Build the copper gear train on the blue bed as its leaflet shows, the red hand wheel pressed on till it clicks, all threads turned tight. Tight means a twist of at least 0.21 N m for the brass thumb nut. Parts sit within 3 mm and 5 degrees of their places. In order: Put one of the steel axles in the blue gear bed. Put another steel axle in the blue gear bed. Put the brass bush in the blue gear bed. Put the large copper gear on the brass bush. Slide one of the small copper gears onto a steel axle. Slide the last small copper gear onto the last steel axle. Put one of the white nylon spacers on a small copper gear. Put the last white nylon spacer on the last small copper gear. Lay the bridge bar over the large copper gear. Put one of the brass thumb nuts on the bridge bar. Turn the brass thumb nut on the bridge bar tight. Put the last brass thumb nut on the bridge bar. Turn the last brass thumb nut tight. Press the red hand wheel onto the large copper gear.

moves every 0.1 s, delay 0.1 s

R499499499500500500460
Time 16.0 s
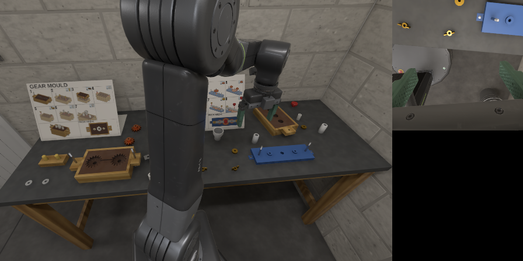C544 R554606371500600500596500527110e498513306

R493500502500500500460
R485501507500501500460
R473503514
R461504520500502500460
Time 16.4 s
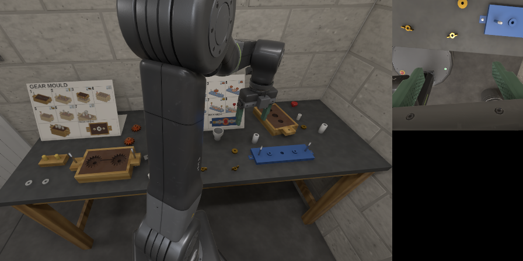C544 R550607373500600500597500526080e497513306

R454505523500502500460
R452505524501502500460
R452505525501502500460
R452505525500502500500
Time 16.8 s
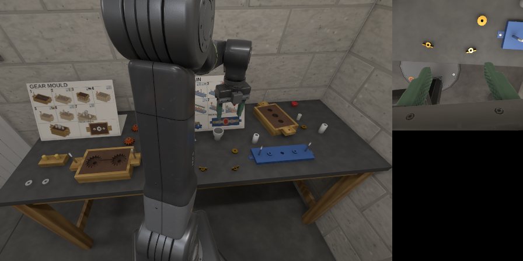C544 R533609382500600500597500523070e493513308

R452506525500503501473
R452506525
R452505525501502500500
R451505524501502500500
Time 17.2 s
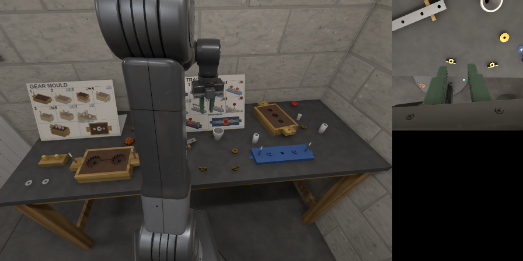C545 R510612395500600500598500520026e488514313

R452506524500502501500
R453506525500502501500
R452505525501503500500
R452505524
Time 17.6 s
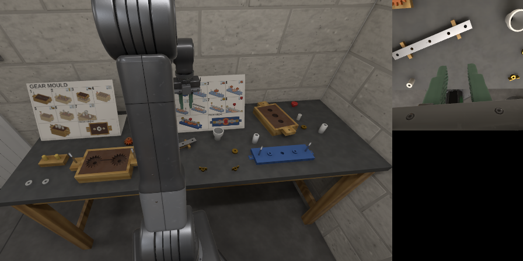C545 R489615406501600500599499516026e482517321

R453505524500502501500
R453505525500502501500
R453506525500502501500
R453507524501502501500
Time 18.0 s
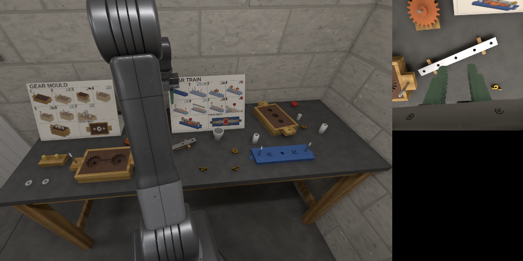C545 R468617418501600500599499513026e474522331

R455510522501502500500
R457515521500502500500
R468518516500502501500
R483519509
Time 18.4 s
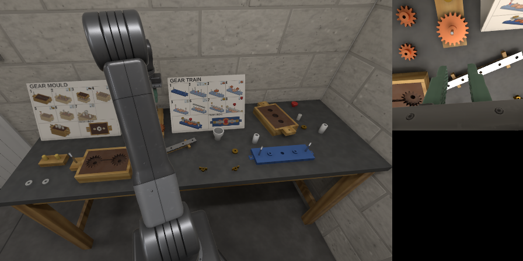C545 R449623428501600499600499510026e465529342

R494513502
R499505500
hold
hold
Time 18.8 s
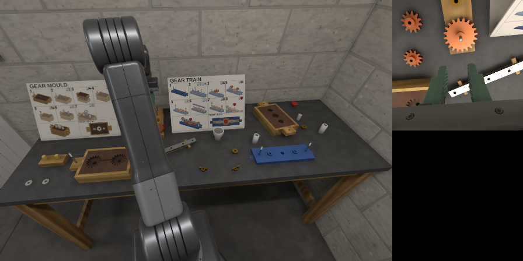C545 R446627429500600500600500509026e462533345

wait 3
R501499498
hold
hold
R501500500
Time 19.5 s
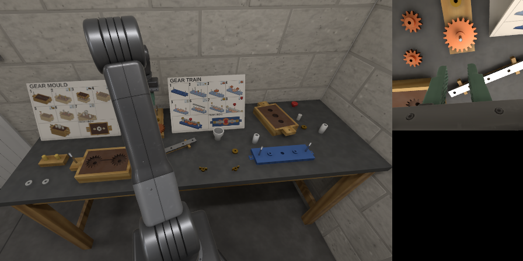C545 R447627429500600500600500509026e462532345

R500503508
R499508519
R497514533
R497518543
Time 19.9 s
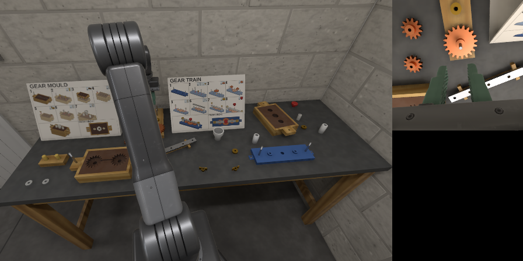C545 R446630435500600500600500509026e461535349

R497521547
R497523547
R497527543
R497531536
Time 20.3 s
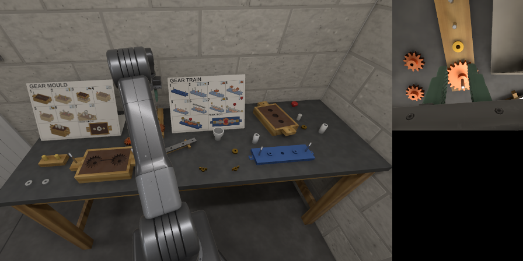C545 R445640456500600499600500509026e458553365

R498528522
R500521510
R501510502
hold
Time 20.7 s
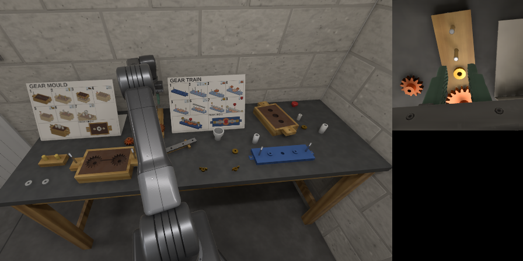C545 R444651464500600500600500509026e456569375

R500500499
hold
hold
hold
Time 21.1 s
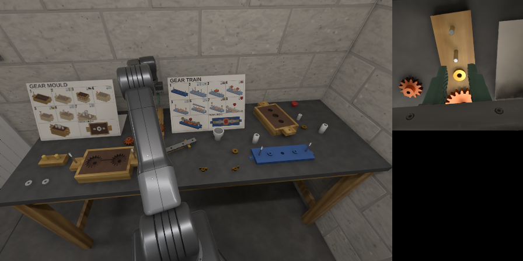C545 R444651464500600500600500509026e456569375

R499507498
R499516498
R499525498
R499527499
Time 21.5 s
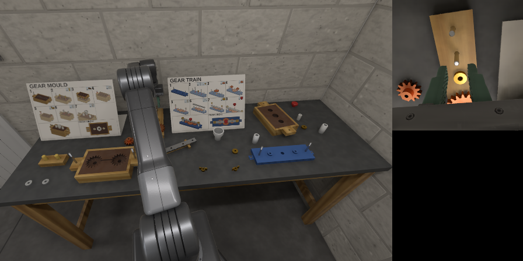C545 R444656464500600500600500509026e456570376

R500523499
R500516499
R500507499
hold
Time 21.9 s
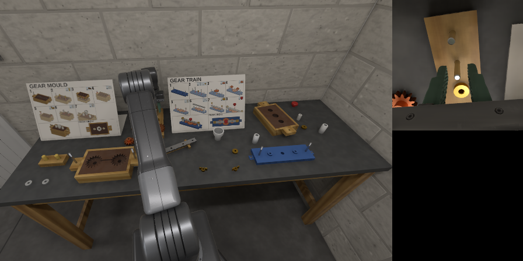C545 R444665464500600500600500509026e455575377

hold
R501499499500500500474
hold
hold
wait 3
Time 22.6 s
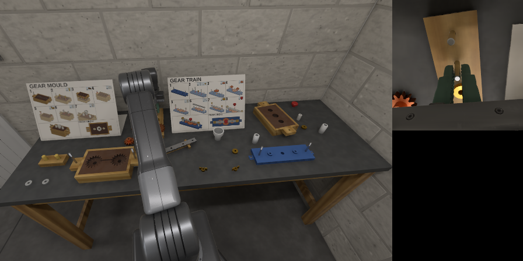C545 R444666464500600500600500509007e455575378

hold
hold
R500489499
R500476499
R500460498
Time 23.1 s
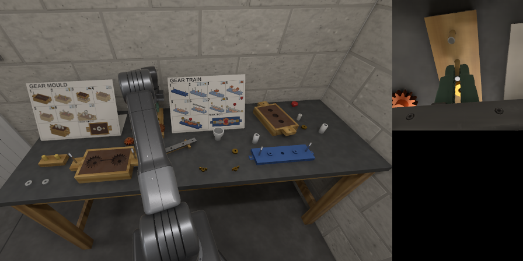C545 R444663464500600500600500509006e455574377

R501451496
R502447489
R504451480
R511468467
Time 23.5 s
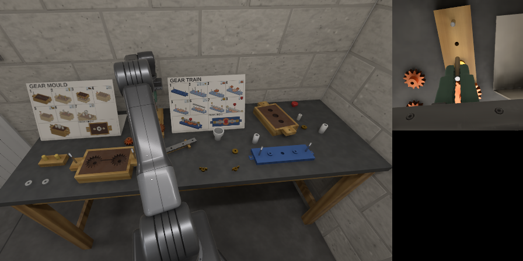C545 R444642461500600500600500509006e456564372

R520486457
R533496459
R544498468
R551500476
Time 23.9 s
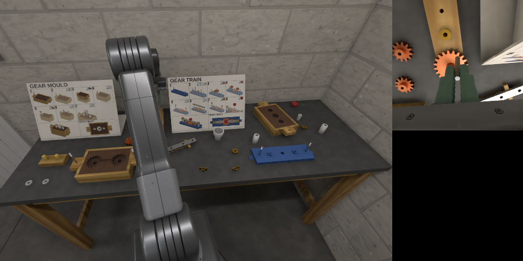C545 R455636445500600500600500509007e462545360

R553500481
R553499482
R554499483
R554498483
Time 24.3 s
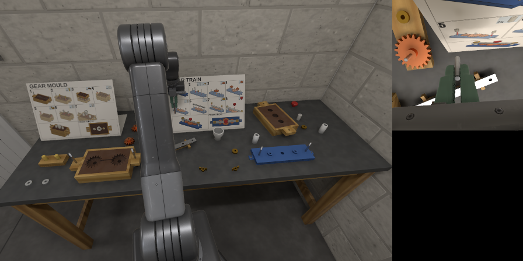C545 R478636436499600500600501509007e473537354

R553499483
R553499483
R553499483
R553499483
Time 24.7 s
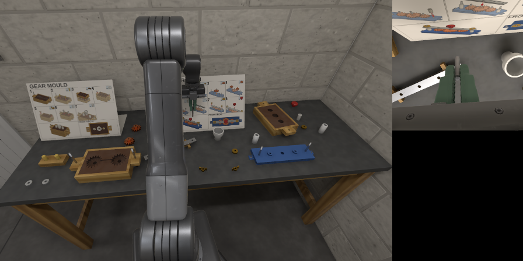C545 R501636429499600500600501509007e484533350

R553499483
R553499483
R553499483
R553499483
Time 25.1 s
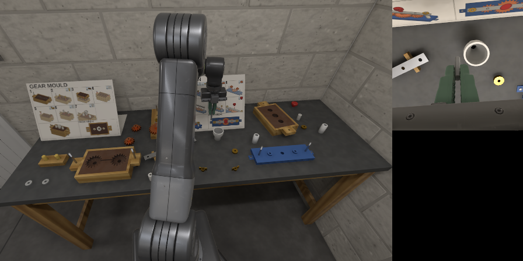C545 R522636423499600500600501509007e495531347

R553499483
R553499483
R552499483
R552499483
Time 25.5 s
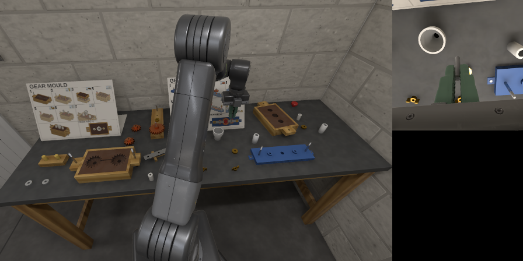C545 R545636416499600500600501509007e505532346

R552499483
R552499482
R553498483
R553499483
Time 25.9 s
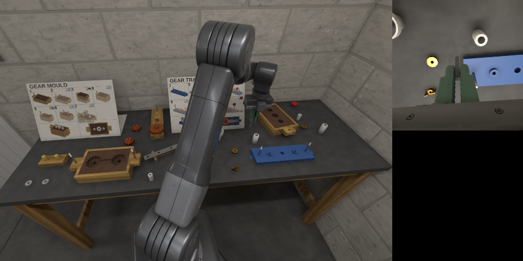C545 R571636408499600500600501509007e517535345

R552499483
R552499482
R553499483
R553500483
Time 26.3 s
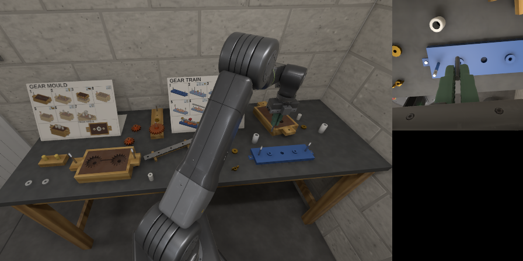C545 R594636400499600500600501509007e529540344

R551502483
R548512484
R544523486
R533536489
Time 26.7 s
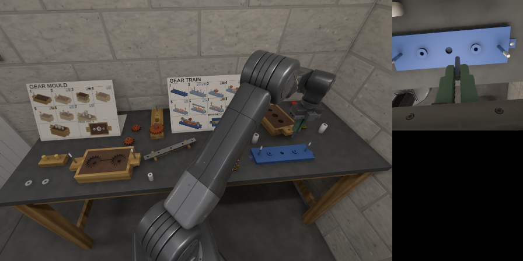C545 R614639394499600500600501509007e543549344

R520542493
R509536497
R503525498
R499512498
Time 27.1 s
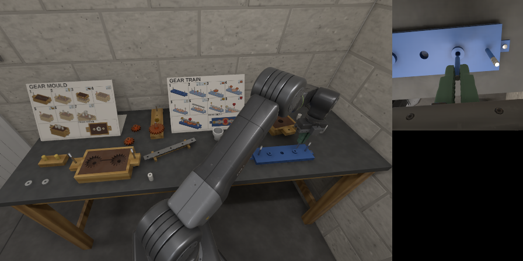C545 R625656391500600500600500509007e552560346

R499503499
hold
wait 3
R497499499
hold
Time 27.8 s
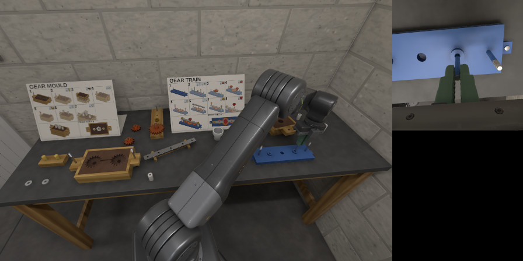C545 R625658391500600500600500509007e552562346

hold
hold
R501502501
R501504501
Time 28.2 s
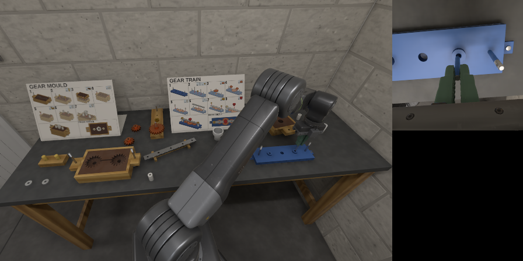C545 R624658391500600500600500509007e552561346

R500504500
R500503500
R500503499
R499504499
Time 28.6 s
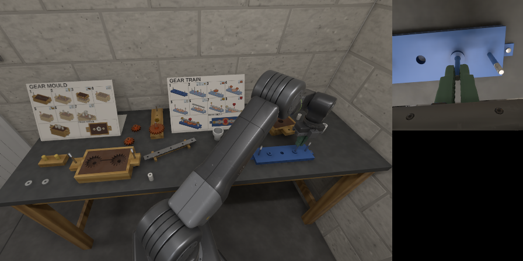C545 R625660391500600500600500509007e553563347

R499508500
R499511500
R499510500
R499509500
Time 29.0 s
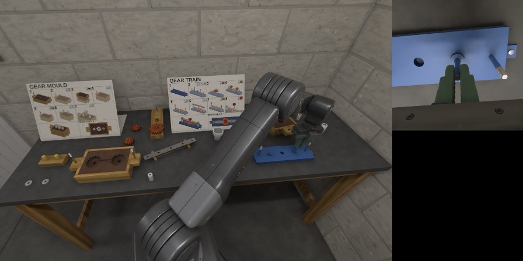C545 R625664391500600499600500509007e553564348

R500506500
hold
hold
R499502500501500499519
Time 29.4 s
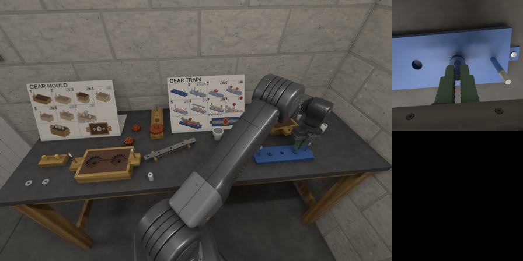C544 R625666391500600500600500509007e554566348

hold
hold
hold
hold
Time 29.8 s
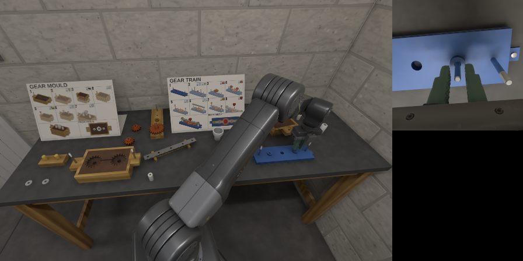C545 R625667391500600500600500509026e554565348

hold
hold
R500499499
hold
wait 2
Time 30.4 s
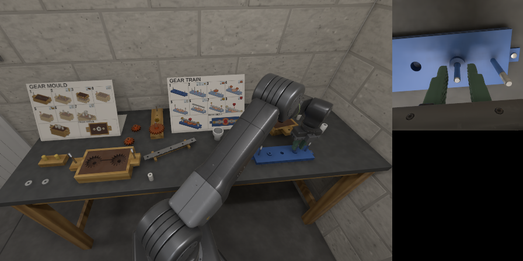C545 R625667391500600500600500509026e554565348

R499488499
R497476500
R490464502
R479459504
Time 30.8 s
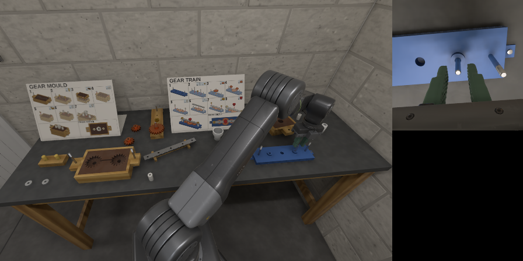C545 R624660392500600500600499509026e553563347

R465465508
R453477511501500501500
R448488512502500501500
R446495512
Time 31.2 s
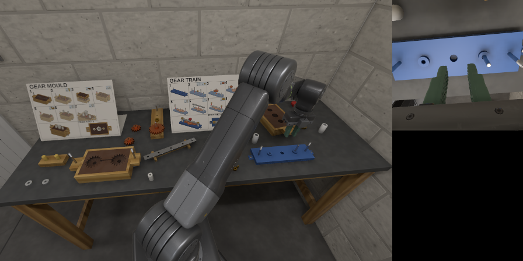C545 R608647396500600502600500509026e542550345

R445498513501500500500
R445499513501500500500
R446499513
R446499513502500501500
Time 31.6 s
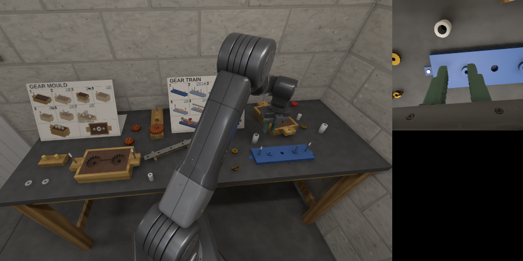C545 R584647402500600503600499509026e528540345

R446499513
R445499512
R445500512501500500500
R445499512502500500500
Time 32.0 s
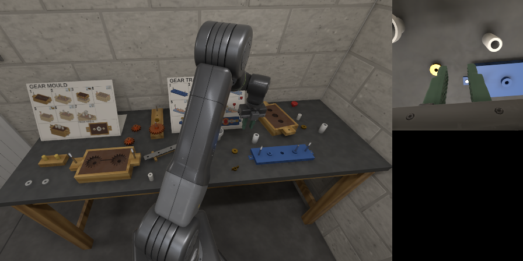C545 R561647408500600505600500509026e516535345

R446499512
R446499513502500501500
R446499513
R445498513
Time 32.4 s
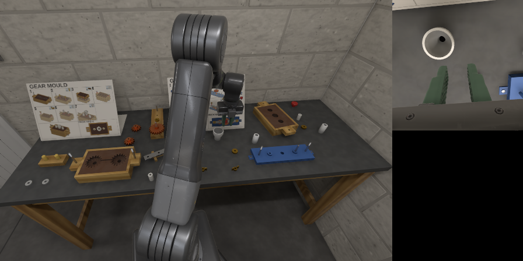C545 R537647414500600507600500509026e504532346

R445499512501500500500
R445500512502500500500
R446499512502500501500
R446499512502500501500
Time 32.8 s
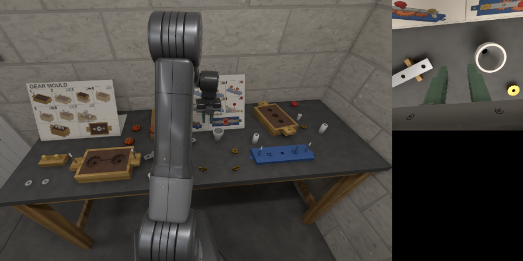C545 R513647421500600509600499509026e492530346

R446499513
R445499513
R445499513502500501500
R446499512
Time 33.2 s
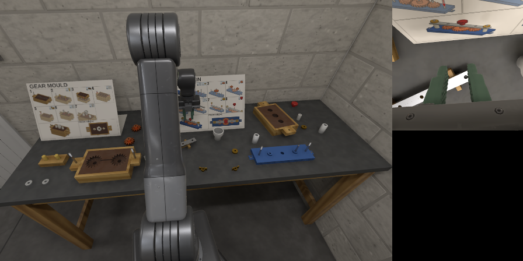C545 R490647427500599511600499509026e481531348

R447499512
R447500514502499500500
R448500518
R450499522502500501500
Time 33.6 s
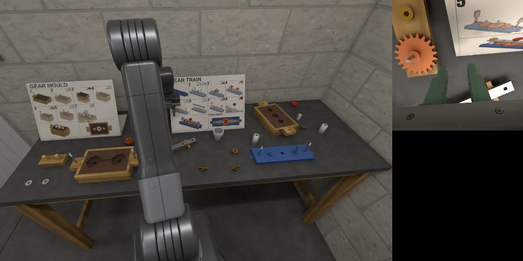C545 R467647433500599513600499509026e470534350

R456499531
R463499539502500501500
R473500546
R480500550
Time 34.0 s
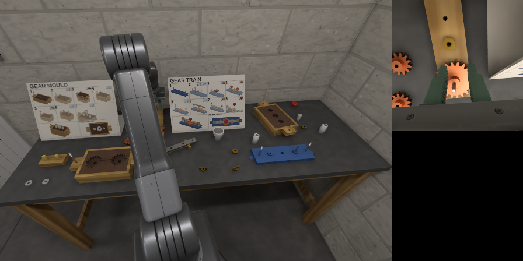C545 R448647448499599515600500509026e461543357

R486502551502500500500
R489504548
R493508534
R496511520
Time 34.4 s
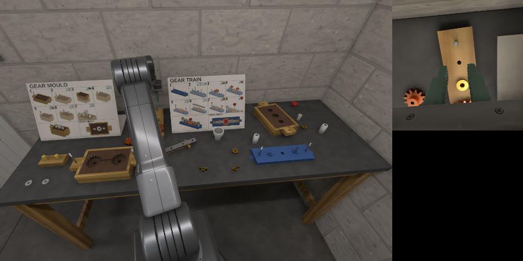C545 R443649470499599516600499509026e456562371

R499506508
hold
R501499499
R500500499501500500500
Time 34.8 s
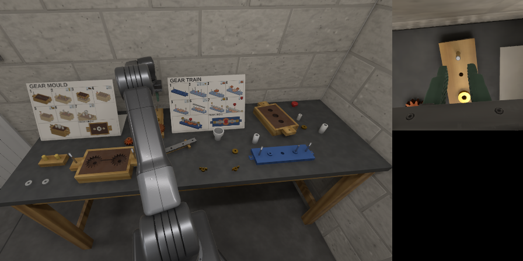C545 R442651473499599517600500509026e455569375

hold
R500499499
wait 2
R501499499
R502499499
hold
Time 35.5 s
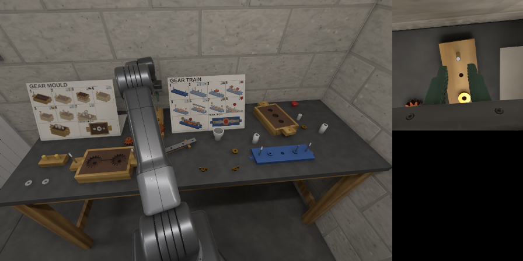C545 R442651473499598517600499509026e455568374

hold
hold
R500507500
R500517502
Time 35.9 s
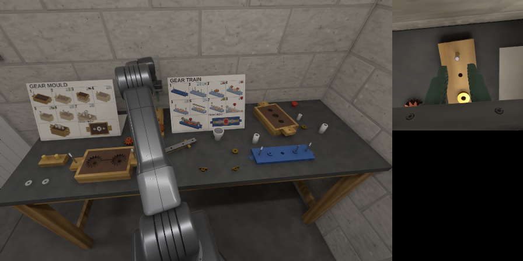C545 R442651473499598517600499509026e455568374

R500525504
R500527505
R500523503
R500515502
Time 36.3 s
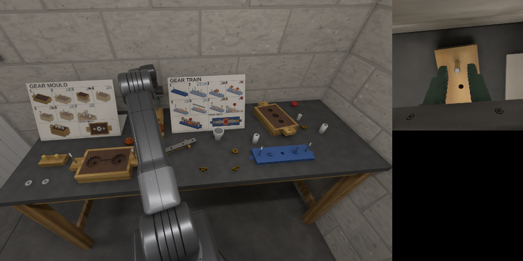C545 R442663475499599517600499509026e455575377

R500506500
hold
R501499499
R501499499500500501474
